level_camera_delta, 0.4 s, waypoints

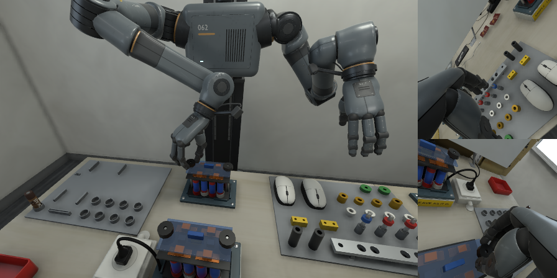R -59 332 425, -1 100 0, -84 -1 -55, 21, tips 17 27 123, 25 64 125, 6 64 125, -13 42 57. L 356 245 410, 28 96 10, 21 -16 96, 96, tips 17 13 122, 29 -106 123, 6 -107 125, -18 -107 121. Base. Camera 1190, -1 52 85, 100 2 0

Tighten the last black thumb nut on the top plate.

R499500501500499500506t500497500i500504500m500503500r500500500 L499500500500500500500
